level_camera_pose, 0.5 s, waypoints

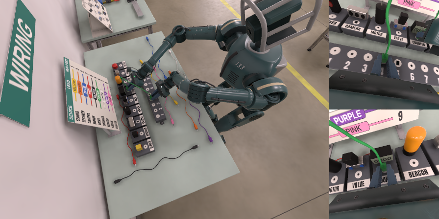R -287 885 647, -69 68 -25, -33 0 94, 15. L -121 886 569, -74 62 -27, -34 0 94, 15. Base. Camera 1740, -4 88 47, 100 5 0
R428721412431568475467500594015 L470722392426562473466500594015 B500500500

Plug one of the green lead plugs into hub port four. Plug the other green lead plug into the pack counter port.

R428721412432569475466501594030 L470722392428564474466500594030
